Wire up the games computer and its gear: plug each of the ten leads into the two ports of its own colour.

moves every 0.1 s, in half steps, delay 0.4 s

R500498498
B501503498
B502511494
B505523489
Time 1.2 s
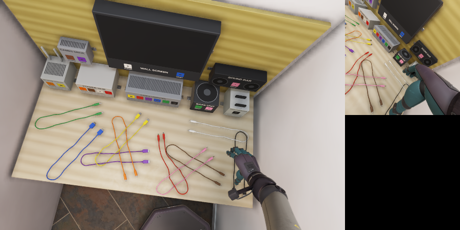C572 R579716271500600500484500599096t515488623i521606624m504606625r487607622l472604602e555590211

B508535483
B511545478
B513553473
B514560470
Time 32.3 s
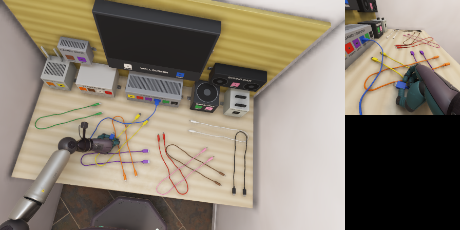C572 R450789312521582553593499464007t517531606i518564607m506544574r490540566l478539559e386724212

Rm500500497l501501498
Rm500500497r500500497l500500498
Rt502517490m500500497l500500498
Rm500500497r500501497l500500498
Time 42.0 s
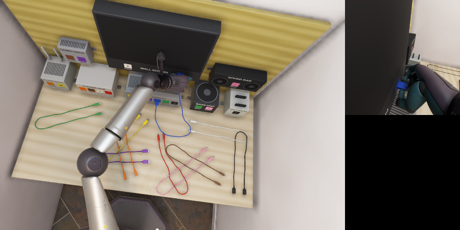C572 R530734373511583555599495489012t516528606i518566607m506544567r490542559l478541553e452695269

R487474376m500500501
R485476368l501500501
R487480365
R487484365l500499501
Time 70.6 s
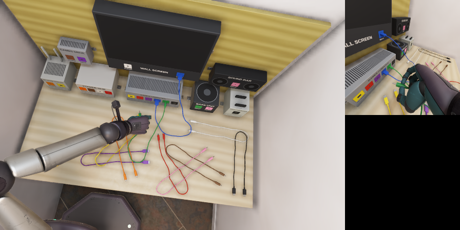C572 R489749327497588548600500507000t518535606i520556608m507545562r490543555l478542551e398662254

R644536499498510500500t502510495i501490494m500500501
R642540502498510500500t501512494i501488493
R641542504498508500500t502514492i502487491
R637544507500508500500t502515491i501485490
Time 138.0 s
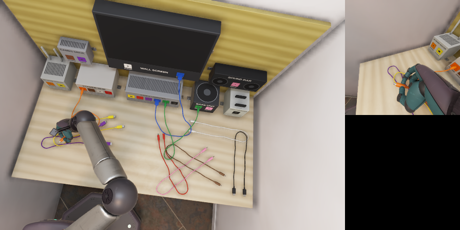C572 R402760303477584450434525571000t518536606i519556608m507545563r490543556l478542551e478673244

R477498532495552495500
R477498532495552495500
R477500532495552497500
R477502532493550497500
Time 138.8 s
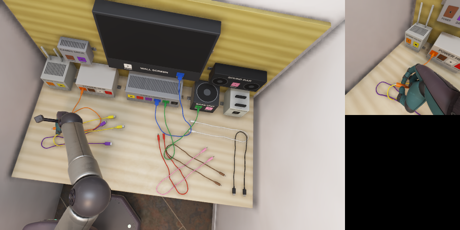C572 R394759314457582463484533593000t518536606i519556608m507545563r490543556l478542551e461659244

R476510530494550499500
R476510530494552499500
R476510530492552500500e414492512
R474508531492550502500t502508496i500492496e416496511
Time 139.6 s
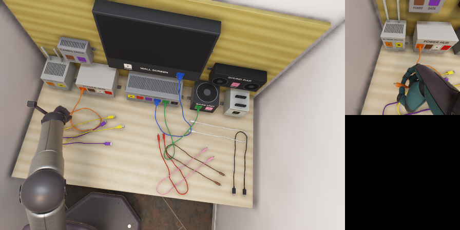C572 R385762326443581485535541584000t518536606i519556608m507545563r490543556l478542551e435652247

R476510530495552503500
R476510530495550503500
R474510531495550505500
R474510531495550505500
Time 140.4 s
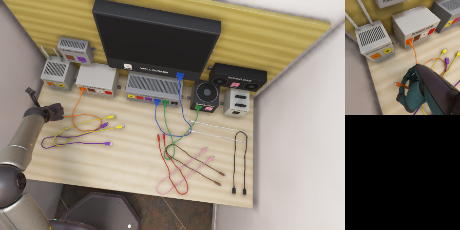C572 R377766337438578513572549550000t519536606i519556608m507545563r490543556l478542551e409655250

R475510533497550507500
R475512535497550507500
R477516540499546506500
R480518548499542506500
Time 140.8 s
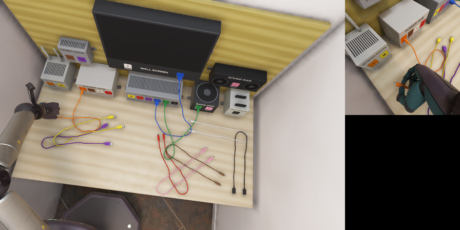C572 R372768343442576528581552526000t519536606i519556608m507545563r490543556l478542551e397659251

R489522558499534506500
R497524566499526504500
R502524561501518504500
R506518552
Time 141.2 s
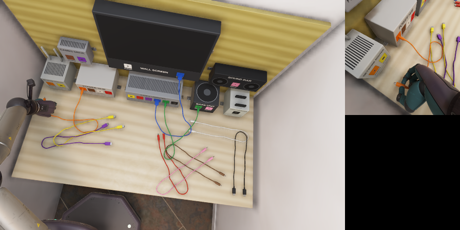C572 R368770349448575541583555504000t519536606i519556608m507545563r490543556l478542551e388666252

R505510532500506502500
hold
hold
hold
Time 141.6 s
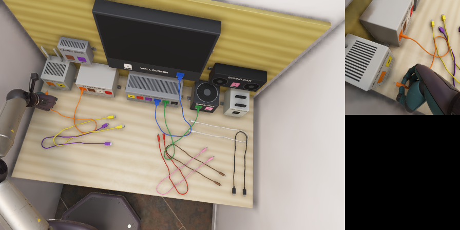C572 R368774360453574548582557491000t519536606i519556608m507545563r490543556l478542551e384677258

hold
hold
hold
hold
R501498506504502499500
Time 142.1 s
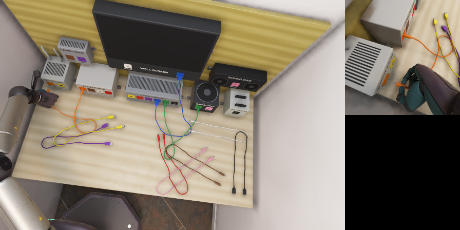C572 R368775363454574549581558490000t519536606i519556608m507545563r490543556l478542551e385681261

R503498514506504499500
R503498520508504498500
R505498519506504499500
R505496519
R504496518502502500500
R505498511
hold
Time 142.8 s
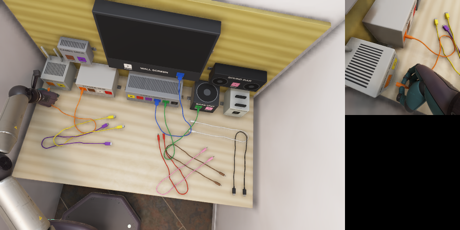C572 R368776365455573552581557490000t519536606i519556608m507545563r490543556l478542551e384682262

hold
hold
hold
hold
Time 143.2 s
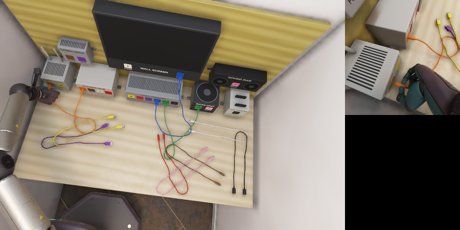C572 R369775368456572553581557490000t519536606i519556608m507545563r490543556l478542551e384685263

hold
R500498502502500500500
R501498506
R502498510
R503496512
hold
Rt500509495i502491495
R502498501t500511494i502490494
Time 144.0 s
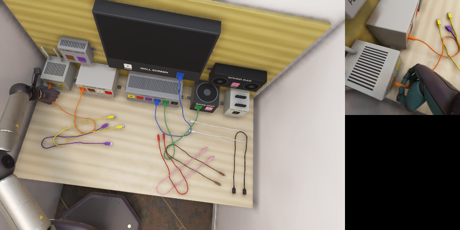C572 R369775369456572554582557490000t519536606i519556608m507545563r490543556l478542551e384685263

Rt501513493i503488493
Rt502515492i503486492
Rt502516490i503485490
R500498500t503518489i504483488
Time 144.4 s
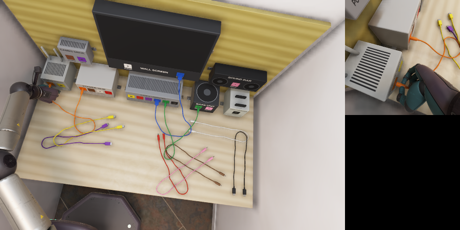C572 R369775370456572554582557490000t518536606i519556608m507545563r490543556l478542551e384687264

hold
hold
hold
R502498501500502502500t502516491i503484490
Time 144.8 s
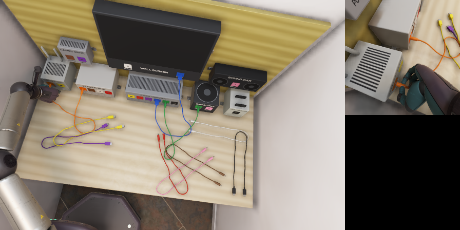C572 R369775370456572554582557490000t518536606i519556608m507545563r490543556l478542551e384687264

R503498505t502517489i504483488
R502498510500504502500
R503496512500504500500
R503496514500504500500
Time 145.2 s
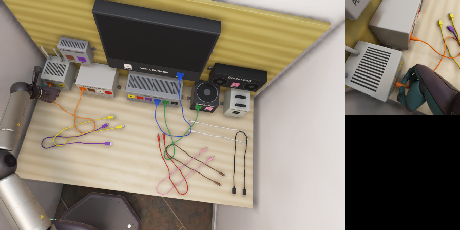C572 R369775371456572554582557490000t518536606i518556608m507545563r490543556l478542551e384687264

R505496513500504500500
hold
R505498511
hold
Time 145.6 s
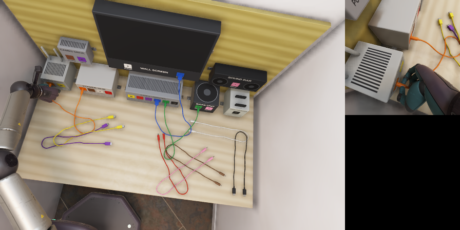C572 R369775372456572554581558489000t518536606i518556608m507545563r490543556l478542551e385688265

hold
hold
R503498505t502509496i502491495
R503498503t500501500i500499500
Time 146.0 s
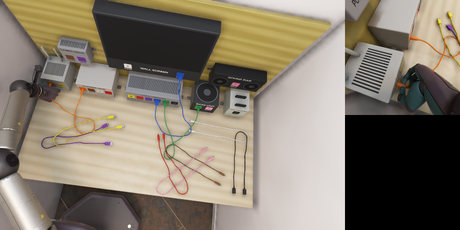C572 R369775372458572555581557487000t516537605i518556608m507545563r490543556l478542551e385689265

R502498501t500498500i500502500
Rt500496500i499504500
R500498500t501495501i500504500
R501498496
Rt501499500i500503500m500499502r500499502l500499501
R500496492m500498506r500498504l500498504
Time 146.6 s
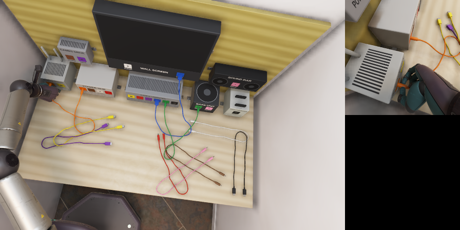C572 R369775372458572555581558487001t516535605i518558608m507545563r490543556l478542551e385689265

R505488486t501501500m500498507r500497505l501497504
R511478477500498500500m500499507r500499506l501499505
R513468460498494499500m500500506r500500504
R509464442495486497500r500501503l500500503
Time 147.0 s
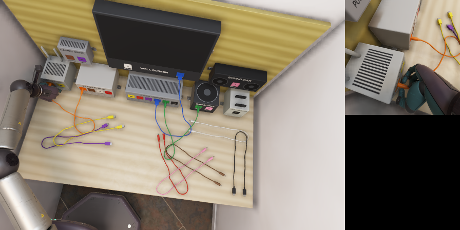C572 R369775372458572555581558487007t517531606i518562608m507545564r490542557l478541551e385689265

R506464421492476494500r500500502e513420460
R507466408490466492500r500500502l500500502
R516470408488458491500
R527474420485454489500r500499501
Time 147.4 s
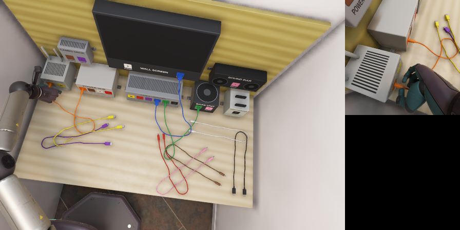C572 R370772369457572554581557488006t517532606i518563608m507543573r490541563l479539557e384685263

R542482441485452487500
R553488463486452485500
R561494478486450485500
R567498488486452483500
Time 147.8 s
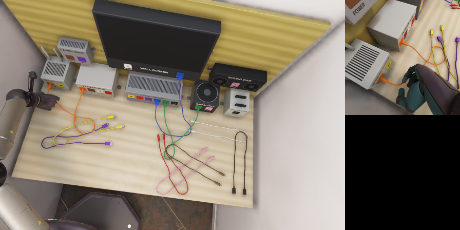C572 R371767355451577542585553501006t517532606i518563608m507543574r490541565l478539559e387671256

R570498494488452482500
R570500494490452482500
R570500494490452482500
R570500494492452481500
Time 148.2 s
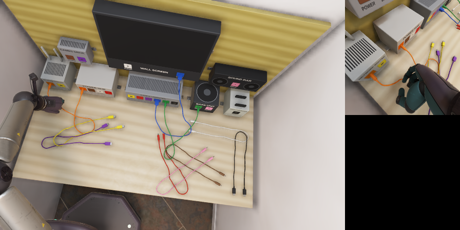C572 R379766348449583522586547520006t517532606i518563608m507543574r490540566l478539559e395664254

R570500494492452481500
R570500494494452481500
R570500494493452479500
R570500492495452479500
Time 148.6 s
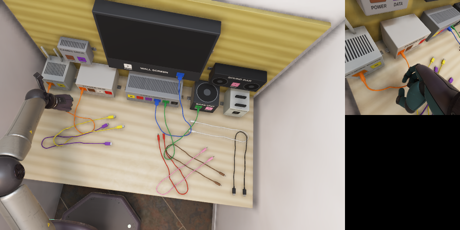C572 R390766346455589503582540540006t517532606i518563608m507543574r490540566l478539559e403663256

R570500492497452478500
R570500492499452478500
R570500492499452478500
R570500490499452478500
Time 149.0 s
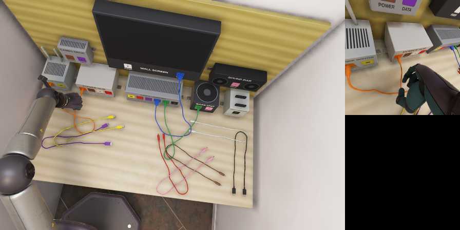C572 R402767345466593489573534559006t517532606i518563608m507543574r490540566l478539559e409662257

R571500490501454477500
R571500490503454477500
R571502490505454478500
R571502488505452478500
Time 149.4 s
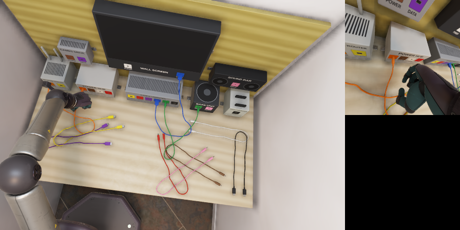C572 R413767344482596480559527577006t517532606i518563608m507543574r490540566l478539559e414661257

R573502487507452478500
R573502487509452477500
R573502485509454477500
R573506485512454479500
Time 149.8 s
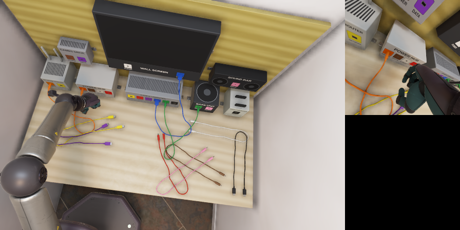C572 R425768342499598479540519590006t517532606i518563608m507543574r490540566l478539559e418659256

R569512486512454479500
R565520487514454480500
R551534488514458482500
R537544489513462485500
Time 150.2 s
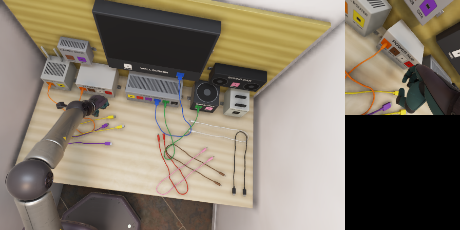C572 R437768341516598486517512598006t517532606i518563608m507543574r490540566l478539559e424657254

R521548491512470489500
R511542493508478492500
R503528495
hold
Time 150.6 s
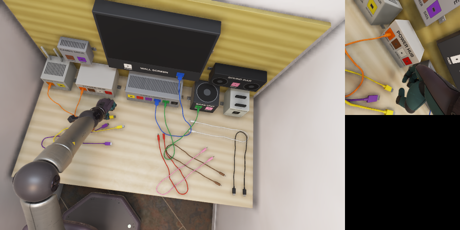C572 R448772340529596498493504600006t517532606i518563608m507543574r490540566l478539559e428656253

hold
hold
hold
hold
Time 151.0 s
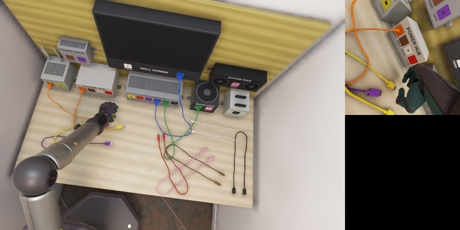C572 R450778339533594506481500598006t517532606i518563608m507543574r490540566l478539559e425659257

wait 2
R500504498501500494500
R497506497503500487500
R495510497504498481500
R493510497507500476500
R493510497506500472500
R493512497505500470500
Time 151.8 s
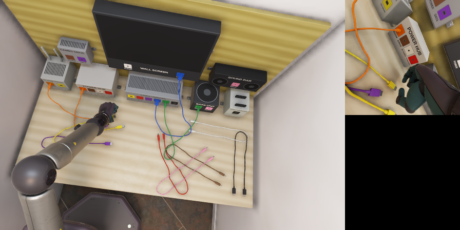C572 R450779339534594506481500598006t517532606i518563608m507543574r490540566l478539559e423660257

R493510497505500470500
R495510497507500470500
R495510497507500470500
R493510497507500470500
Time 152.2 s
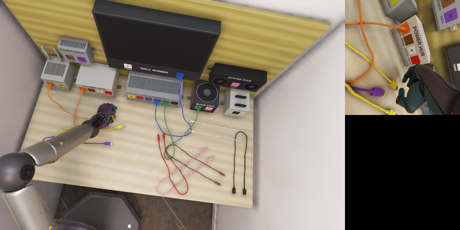C572 R449781339544589508481500598006t517532606i518563608m507543574r490540566l478539559e405666259

R493512497506500472500
R493512497506500474500
R498516499505500478500
R498520499505500485500
